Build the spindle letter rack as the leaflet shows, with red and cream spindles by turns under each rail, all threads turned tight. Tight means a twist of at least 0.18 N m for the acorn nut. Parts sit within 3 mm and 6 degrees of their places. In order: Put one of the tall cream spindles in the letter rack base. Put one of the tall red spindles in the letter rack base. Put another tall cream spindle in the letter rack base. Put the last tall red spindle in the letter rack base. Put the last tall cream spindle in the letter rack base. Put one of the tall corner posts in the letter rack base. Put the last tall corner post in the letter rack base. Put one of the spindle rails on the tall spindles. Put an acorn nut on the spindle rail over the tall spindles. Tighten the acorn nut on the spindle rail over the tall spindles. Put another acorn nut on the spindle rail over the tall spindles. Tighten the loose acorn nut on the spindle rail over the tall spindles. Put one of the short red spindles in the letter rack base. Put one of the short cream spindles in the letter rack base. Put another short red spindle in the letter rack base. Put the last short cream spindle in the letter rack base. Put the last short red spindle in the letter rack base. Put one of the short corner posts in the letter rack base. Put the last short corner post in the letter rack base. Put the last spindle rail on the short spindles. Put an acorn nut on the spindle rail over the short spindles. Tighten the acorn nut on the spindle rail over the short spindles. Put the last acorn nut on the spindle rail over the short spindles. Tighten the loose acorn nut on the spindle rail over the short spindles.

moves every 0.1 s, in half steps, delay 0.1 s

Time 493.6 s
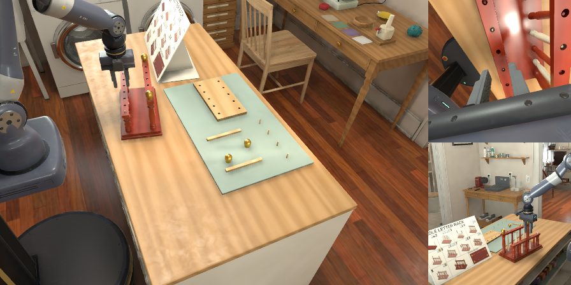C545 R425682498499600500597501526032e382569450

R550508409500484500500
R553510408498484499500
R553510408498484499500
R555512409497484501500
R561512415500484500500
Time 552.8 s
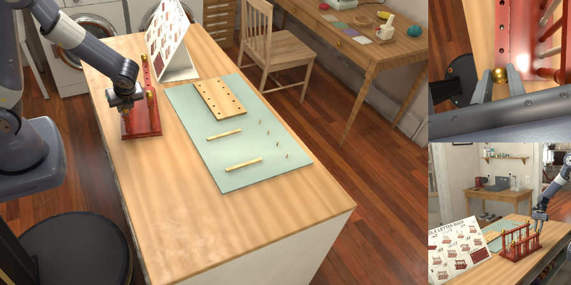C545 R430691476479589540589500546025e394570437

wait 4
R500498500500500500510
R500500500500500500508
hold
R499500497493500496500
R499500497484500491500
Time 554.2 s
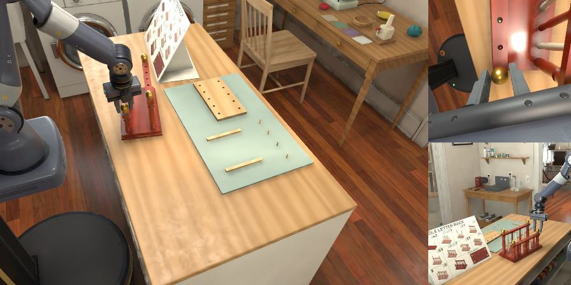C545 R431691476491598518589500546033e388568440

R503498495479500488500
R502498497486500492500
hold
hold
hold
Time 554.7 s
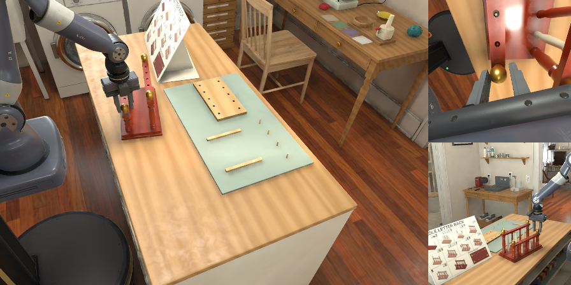C545 R431690475500600500589500546033e385568443

hold
hold
R498500496
hold
R498500499
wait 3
R499500497500500500467
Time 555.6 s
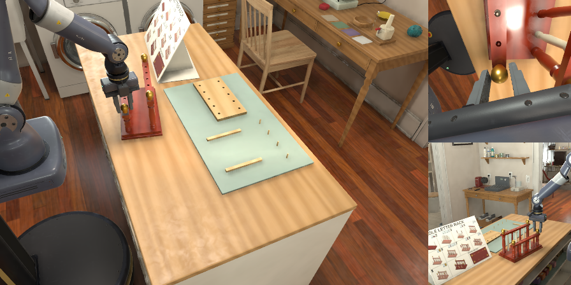C545 R431691475500600500589500546033e385568443

hold
hold
hold
R498498499500506500500
R498498499500532500500
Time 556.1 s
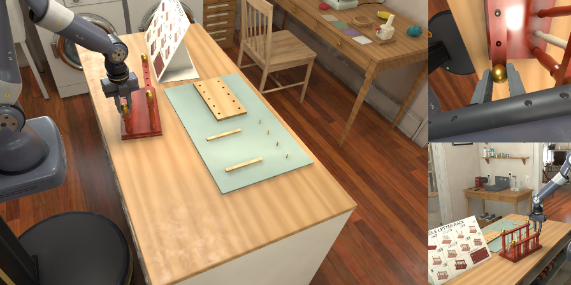C545 R431691475500600500589500545025e385568443

R498498499500560500500
R498498499500586500500
R500498500500602500500
R500498500500608500500
R500498500501608498500
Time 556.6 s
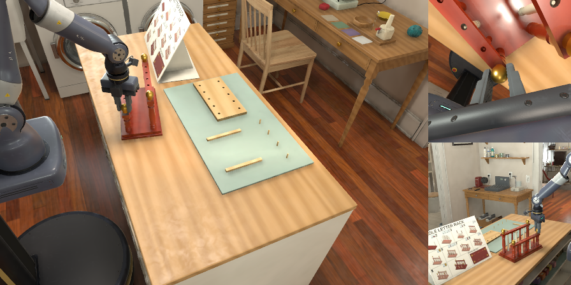C545 R431691475500600500594500466025e385568443

R501498498501610498500
R501498498501606498500
R501498498498608499500
R501498498498608499500
R501500498501606498500
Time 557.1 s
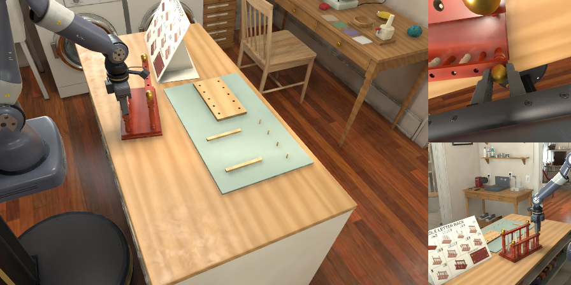C545 R431691475499600500517500402025e385568443

R501500498501608498500
R501500498499610497500
R501498498499608497500
R501498498501608498500
R501500498500606500500
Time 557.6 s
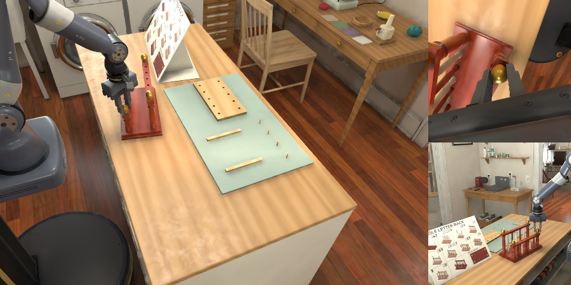C545 R431691475500600500424500435025e385568443

R501500498501608498500
R499500497501608498500
R499500497500608500500
R499498497501606498500
R499498497499594497500
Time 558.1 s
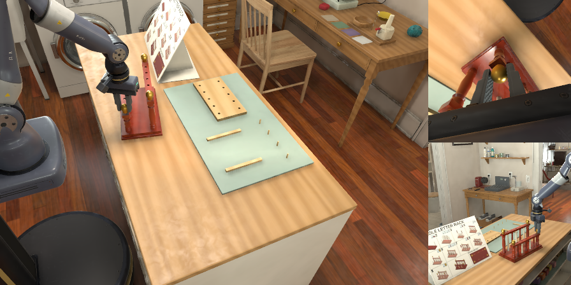C545 R431691475500600500402500521025e385568443

R499500497498576499500
R499500497500542500500
hold
hold
R499498497500500500510
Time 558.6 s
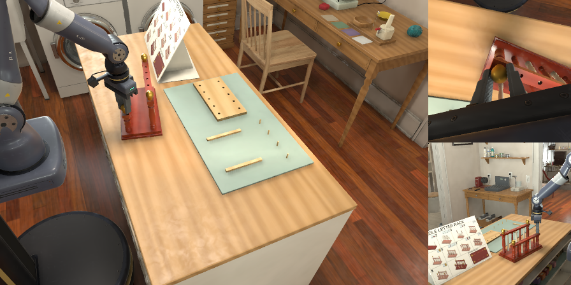C545 R431691475500600500422500563025e385568443

R499498497500500500506
hold
hold
R501500498500492500500
R501500498500458500500
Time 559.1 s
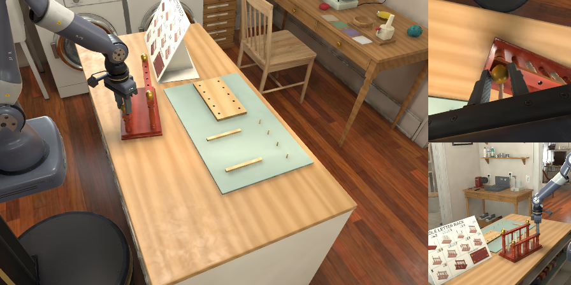C545 R431691475500600500422500562031e385568443

R498500499500422500500
R498500499500402500500
R501498498500394500500
R501498498500390500500
R498500499500390500500
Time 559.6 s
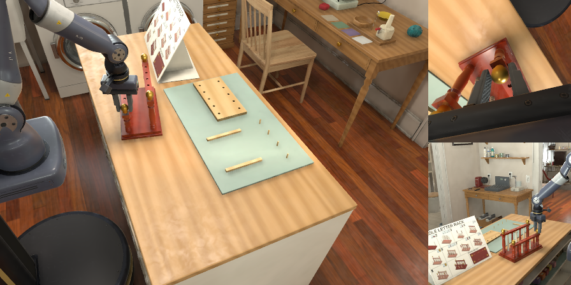C545 R431691475500600500401500487031e385568443

R498500499499390502500
R501498498499390502500
R501498498500390500500
R498500499500394500500
R498500499499394502500
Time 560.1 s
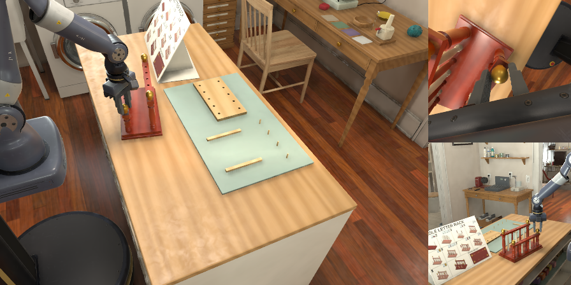C545 R431691475500600500462500407031e385568443

R501500498499392502500
R501498498500390500500
R498498499500392500500
R498500499499390502500
R501500498499392502500
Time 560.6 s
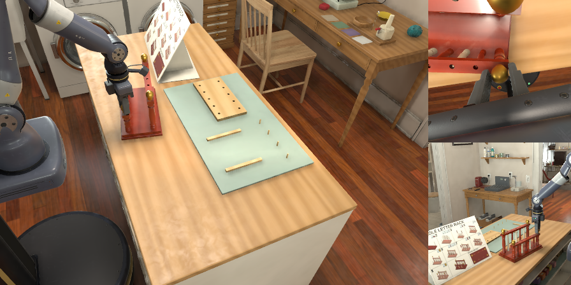C545 R431691475500600500560500420031e385568443

R501500498500392500500
R498498499500392500500
R498498499499394502500
R501500498499394502500
R501500498500392500500
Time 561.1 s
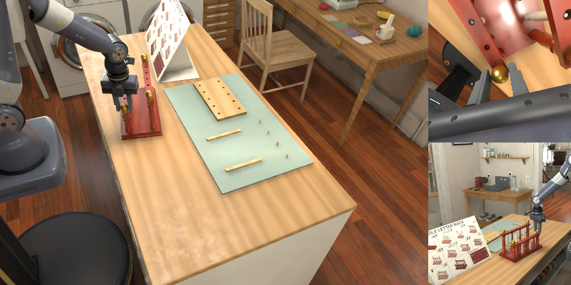C545 R431691475500600500599500511031e385568443

R499498497500390500500
R498498499500392500500
R500500500499392502500
R501500498499394502500
R501500498500392500500
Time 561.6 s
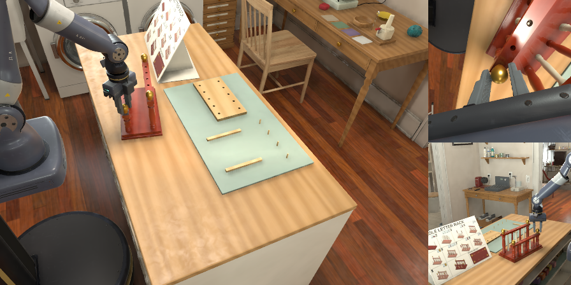C545 R431691475500600500532500595031e386568443

R499500497502396501500
R498498499500406500500
R498498499500444500500
R498500499500480500500
R501500498
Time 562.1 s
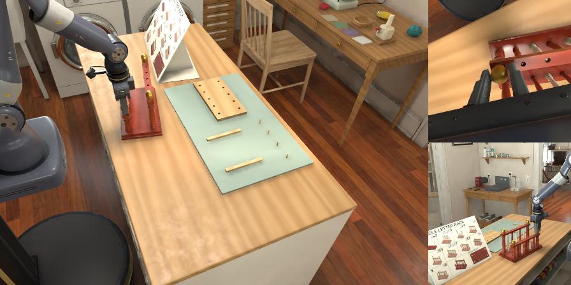C545 R431691475500600500467500595031e385568443

R501498498500502500469
hold
hold
hold
R498500499500506500500
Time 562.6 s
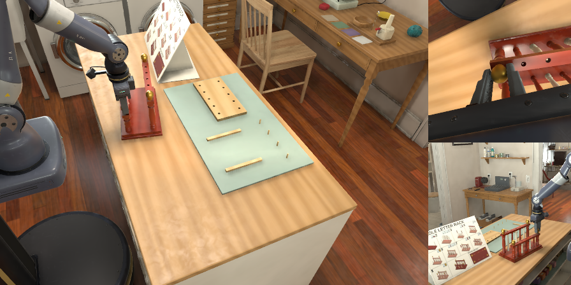C545 R431691475500600500468500595025e385568443

R498500499500540500500
R498500499500578500500
R498500499501600498500
R500500500501606498500
R500500500500606500500
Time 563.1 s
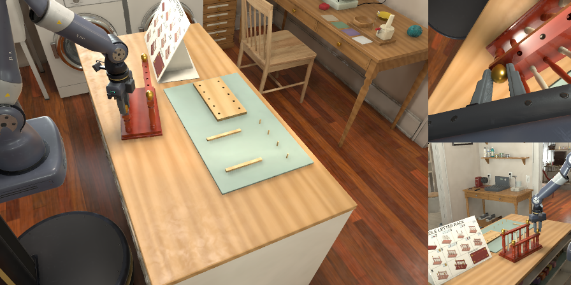C545 R431691475500600500537500593025e385568443

R500500500501608498500
R500500500501608498500
R500500500501608498500
R500500500501608498500
R500500500501610498500
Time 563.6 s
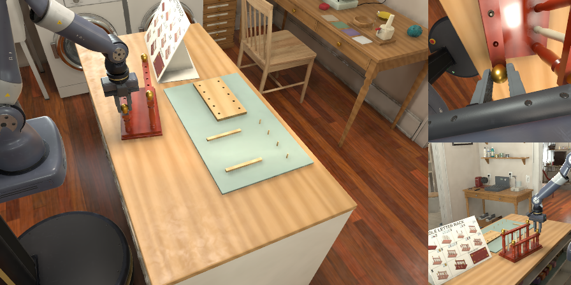C545 R431691475500600499597500526025e385568443

R500500500501610498500
R500500500501608498500
R500500500501606498500
R500500500501608498500
R500500500501608498500
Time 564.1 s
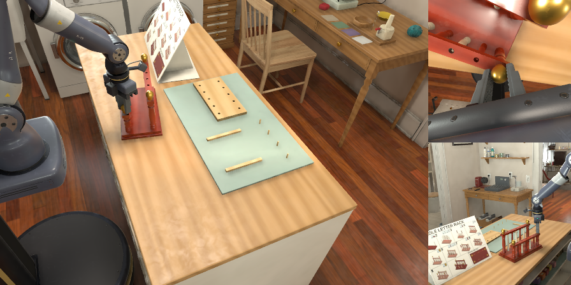C545 R431691475499600500571500430025e386568443

R500500500499608497500
R500500500499608497500
R501500498501610498500
R501500498501610498500
R501500498501608498500
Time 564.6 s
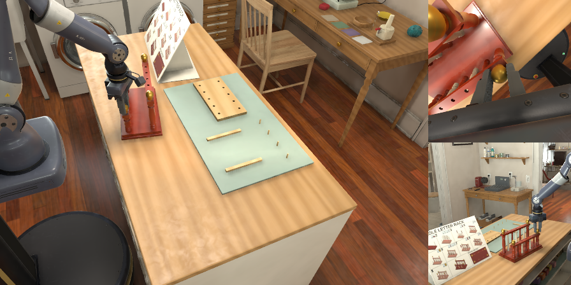C545 R431691475500600500475500403025e385568443

R501500498501606498500
R501500498500606500500
R501500498501608498500
R501500498499608497500
R501500498500608500500
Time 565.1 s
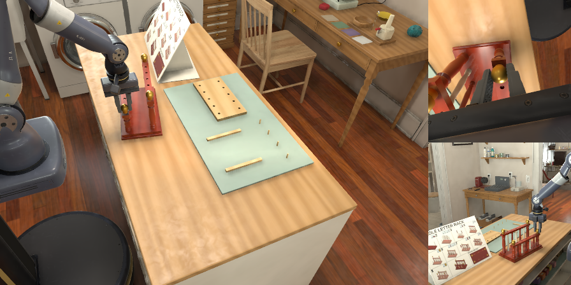C545 R431691475500600500402500482025e386568443

R501500498501608498500
R501500498499604497500
R501500498499592497500
R501500498501556498500
hold
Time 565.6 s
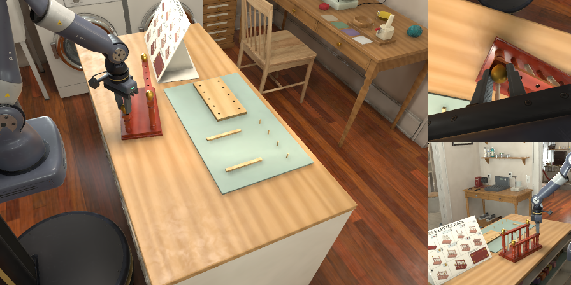C545 R431691475500600500420500560025e386568443

hold
R501500498500500500510
R501500498500500500506
hold
R498498499
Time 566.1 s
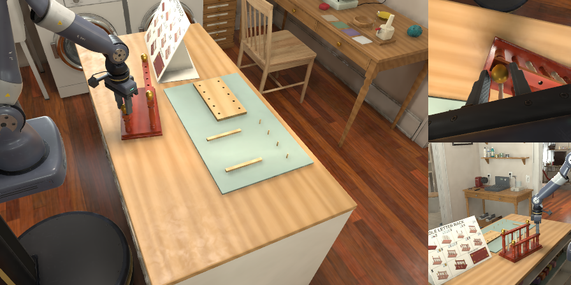C545 R431691475500600500422500563031e386568443

R498498499500494500500
R498500499500460500500
R499500497500422500500
R499500497500400500500
R501498498500394500500
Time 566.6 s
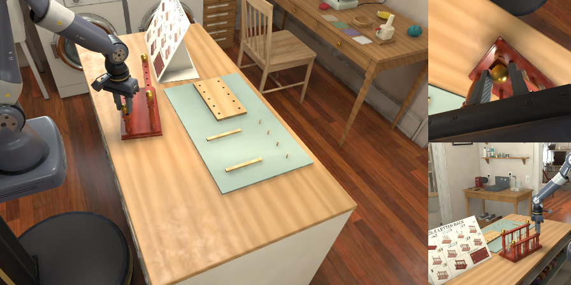C545 R431691475500600500404500527031e386568443

R500498500500392500500
R500500500500392500500
R499500497499390502500
R499500497499390502500
R500498500500390500500
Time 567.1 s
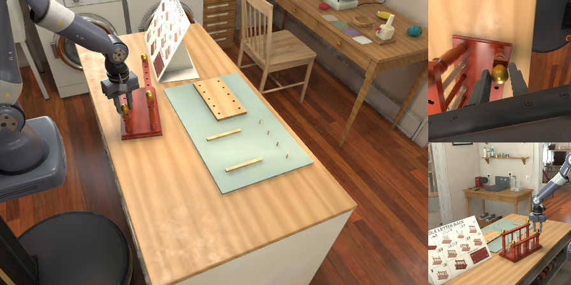C545 R431691475500600500435500424031e386568443

R498498499500392500500
R499500497500390500500
R501500498499392502500
R501500498499392502500
R500498500500394500500
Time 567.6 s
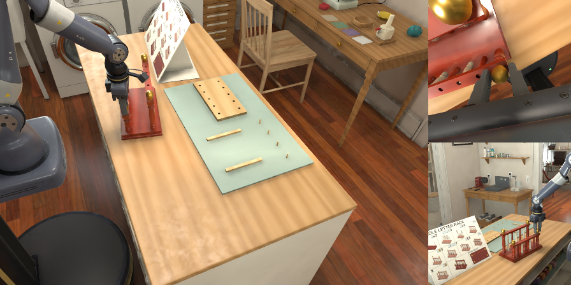C545 R431691475500600500533500406031e386568443

R498498499500392500500
R499500497499392502500
R499500497499390502500
R500500500500392500500
R498498499500392500500
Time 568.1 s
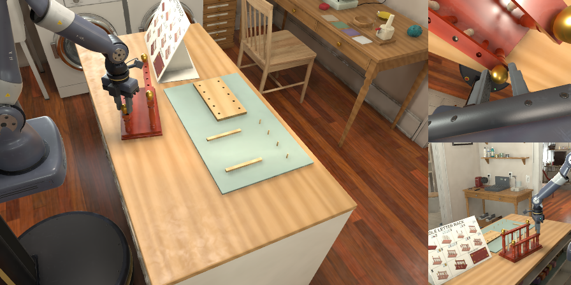C545 R431691475500600500598500481031e386568443

R499498497499394502500
R501500498499392502500
R501500498500390500500
R498500499500392500500
R498498499500394500500
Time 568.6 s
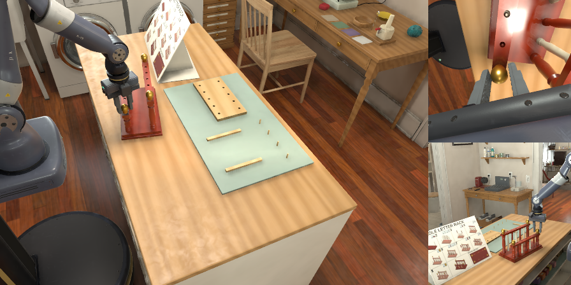C545 R431691475500600500567500574031e385568443

R501498498500390500500
R501500498499390502500
R499500497499396502500
R498500499502410501500
R498498499502444501500
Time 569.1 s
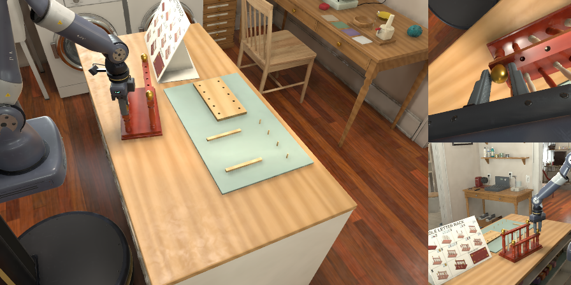C545 R431691475500600500476500597031e386568443

R501498498500480500500
hold
R498500499500500500469
R498500499
hold
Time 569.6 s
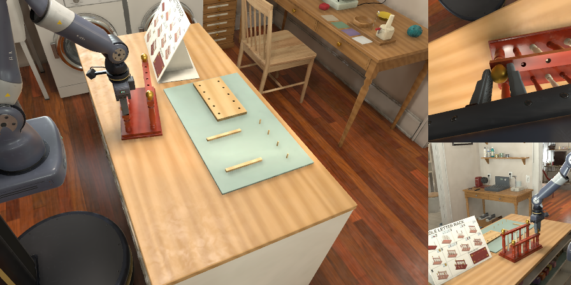C545 R431691475500600500467500595025e386568443

hold
R498500499500508500500
R498500499500542500500
R498500499500578500500
R498500499501598498500
R500500500501608498500
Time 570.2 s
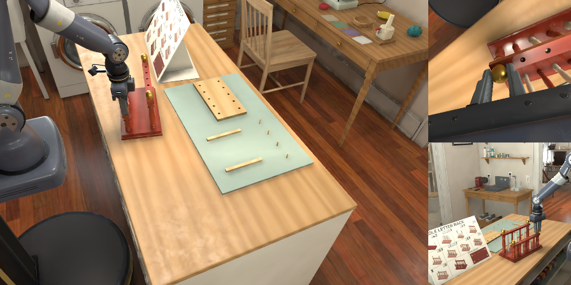C545 R431691475500600500497500600025e386568443

R500500500500610500500
R500500500500610500500
R500500500501610498500
R500500500501610498500
R500500500501608498500
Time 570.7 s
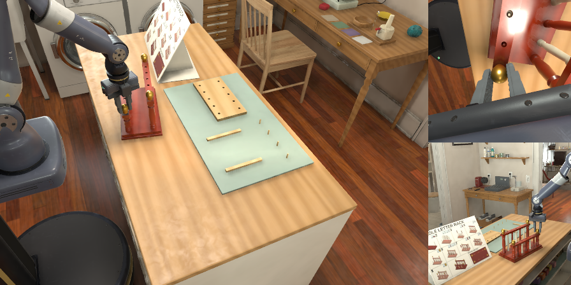C545 R431691475500600500585500553025e386568443

R500500500501610498500
R500500500501610498500
R500500500501608498500
R500500500501608498500
R500500500501610498500
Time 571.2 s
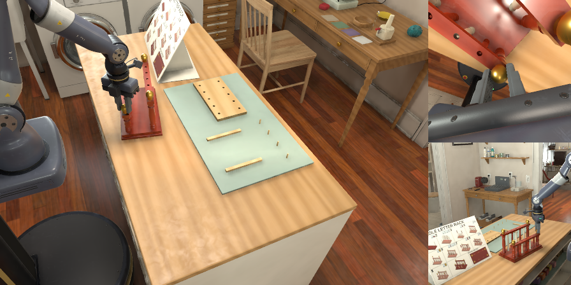C545 R431691475500600500584500446025e386568443

R500500500501608498500
R500500500501606498500
R500500500499606497500
R500500500498608499500
R500500500500610500500
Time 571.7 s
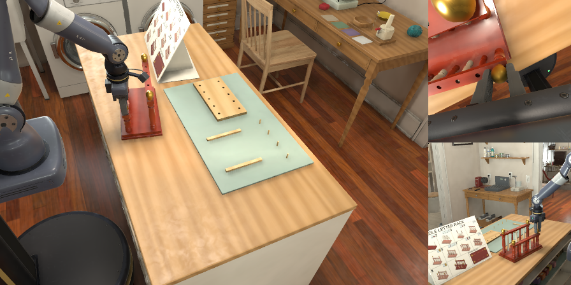C545 R431691475500600500507500400025e386568443

R501500498501608498500
R501500498501608498500
R501500498501610498500
R501500498501608498500
R501500498501608498500
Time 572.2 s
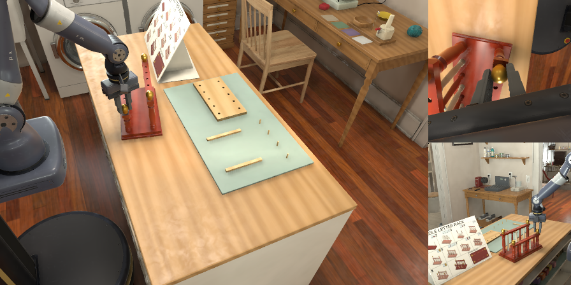C545 R431691475500600500412500452025e386568443

R501500498501610498500
R501500498501606498500
R501500498499602497500
R501500498499594497500
R500500500501558498500
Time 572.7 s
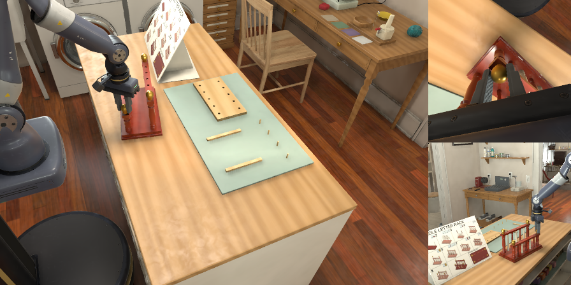C545 R431691475500600500409500541025e386568443

hold
hold
hold
R501500498500500500510
R501500498500500500506
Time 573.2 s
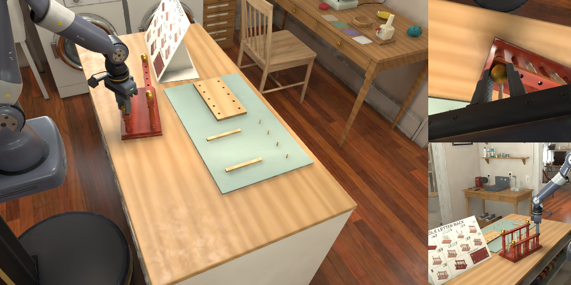C545 R431691475500600500422500563025e386568443

hold
R498498499
R498498499500478500500
R499500497500438500500
R499500497500408500500
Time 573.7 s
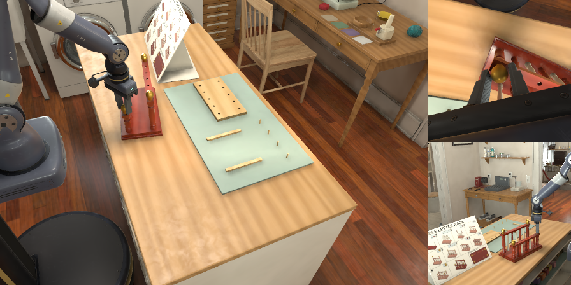C545 R431691475500600500418500558031e386568443

R498500499500398500500
R500498500500392500500
R501498498500392500500
R501498498500392500500
R499500497499392502500
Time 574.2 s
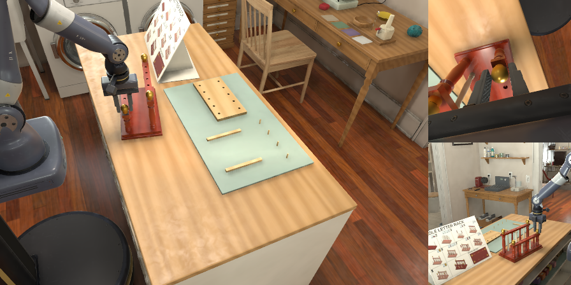C545 R431691475500600500406500466031e386568443

R498500499499392502500
R500500500500392500500
R501498498500390500500
R499498497499392502500
R499500497499392502500
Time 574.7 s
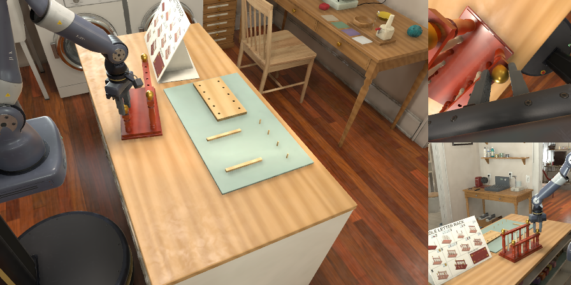C545 R431691475500600500481500402031e386568443

R498500499500394500500
R498500499502392501500
R501498498499390502500
R501500498499390502500
R500500500500392500500
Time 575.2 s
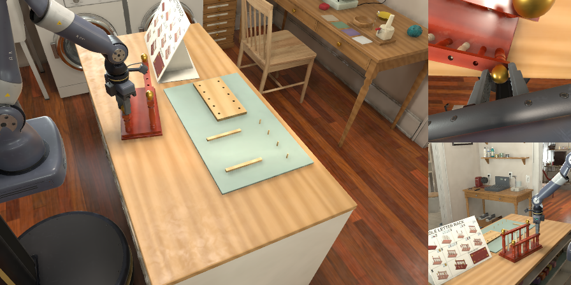C545 R431691475500600500575500434031e386568443

R499500497500390500500
R499498497500394500500
R498498499500392500500
R500500500499392502500
R501500498499390502500
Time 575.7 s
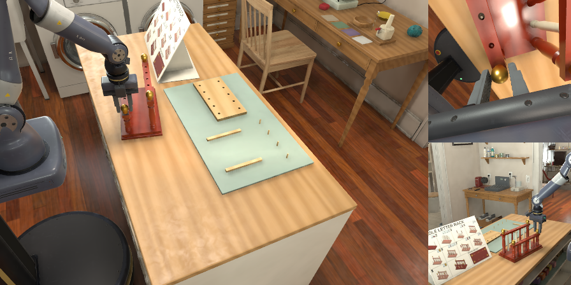C545 R431691475500600500595500531031e385568443

R501498498500394500500
R499498497500390500500
R498500499500390500500
R498500499500396500500
R499500497500400500500
